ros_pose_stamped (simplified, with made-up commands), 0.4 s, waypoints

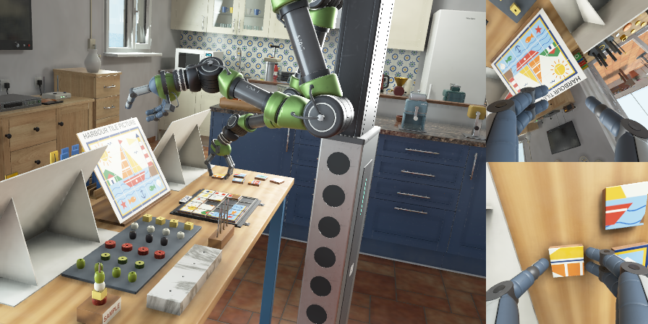R 489 -365 16, -1 0 -100, -99 -15 1, 53, tips 0 -35 145, 12 35 146, -12 35 146. L 433 263 366, 75 -3 -66, 39 82 42, 53, tips 0 36 145, 12 -35 147, -12 -34 146. Base. Camera -377 1320 588, 40 -88 -26, -90 -43 9
right_pose: {position: {x: 0.4894, y: -0.3649, z: 0.0163}, orientation: {x: 0.758, y: -0.652, z: -0.001, w: 0.003}}
right_gripper: {position: 0.0530}
right_thumb: {thumb_x: 0.0000, thumb_y: -0.0353, thumb_z: 0.1450}
right_index: {index_x: 0.0115, index_y: 0.0350, index_z: 0.1464}
right_middle: {middle_x: -0.0115, middle_y: 0.0345, middle_z: 0.1463}
left_pose: {position: {x: 0.4325, y: 0.2635, z: 0.3662}, orientation: {x: 0.278, y: 0.867, z: 0.112, w: 0.398}}
left_gripper: {position: 0.0535}
left_thumb: {thumb_x: 0.0000, thumb_y: 0.0359, thumb_z: 0.1454}
left_index: {index_x: 0.0115, index_y: -0.0349, index_z: 0.1471}
left_middle: {middle_x: -0.0115, middle_y: -0.0344, middle_z: 0.1464}
base: {forward: 0.0000, left: 0.0000, turn_left: 0.000}

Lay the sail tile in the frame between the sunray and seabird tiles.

right_pose: {position: {x: 0.4886, y: -0.3648, z: 0.0141}, orientation: {x: 0.758, y: -0.652, z: -0.002, w: 0.003}}
right_gripper: {position: 0.0308}
right_thumb: {thumb_x: 0.0000, thumb_y: -0.0285, thumb_z: 0.1451}
right_index: {index_x: 0.0115, index_y: 0.0287, index_z: 0.1464}
right_middle: {middle_x: -0.0115, middle_y: 0.0282, middle_z: 0.1463}
left_gripper: {position: 0.0541}
left_thumb: {thumb_x: 0.0000, thumb_y: 0.0356, thumb_z: 0.1454}
left_index: {index_x: 0.0115, index_y: -0.0355, index_z: 0.1463}
left_middle: {middle_x: -0.0115, middle_y: -0.0344, middle_z: 0.1465}
base: {forward: 0.0001, left: 0.0001, turn_left: 0.000}
